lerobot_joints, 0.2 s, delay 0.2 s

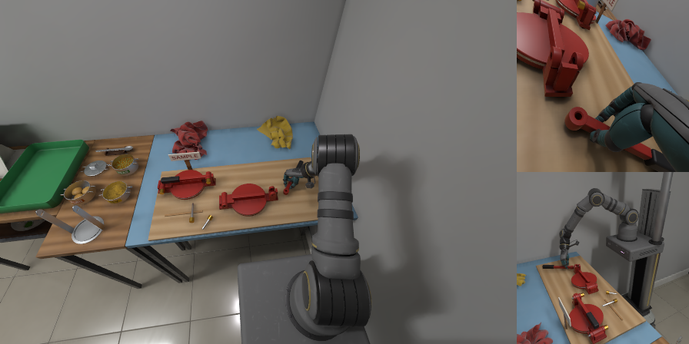R joints 10 55 -14 93 73 52 -115, 500 -43 33, -14 15 -98, 72 70 0, 0, tips 9 29 104, 14 49 106, 5 34 54. Torso joints 590. Base. Camera 15 149 775, 61 -8 -79, -13 -99 0
{"j1.pos": 9.5, "j2.pos": 55.3, "j3.pos": -14.4, "j4.pos": 93.0, "j5.pos": 73.1, "j6.pos": 52.3, "j7.pos": -115.4, "grip.pos": 0, "thumb_x.pos": 8.5, "thumb_y.pos": 29.4, "thumb_z.pos": 103.9, "index_x.pos": 13.7, "index_y.pos": 49.1, "index_z.pos": 105.8, "middle_x.pos": 4.6, "middle_y.pos": 34.0, "middle_z.pos": 53.7, "t1.pos": 590.0, "forward.pos": 0.0, "left.pos": 0.0, "turn_left.pos": 0.0}

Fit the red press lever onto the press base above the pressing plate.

{"j1.pos": 12.9, "j2.pos": 58.4, "j3.pos": -16.6, "j4.pos": 87.1, "j5.pos": 62.6, "j6.pos": 63.2, "j7.pos": -121.8, "grip.pos": 0, "thumb_x.pos": 12.8, "thumb_y.pos": 56.2, "thumb_z.pos": 91.6, "index_x.pos": 19.0, "index_y.pos": 22.3, "index_z.pos": 91.9, "middle_x.pos": 4.5, "middle_y.pos": 33.9, "middle_z.pos": 53.6, "t1.pos": 590.1, "forward.pos": 0.0, "left.pos": 0.0, "turn_left.pos": 0.0}
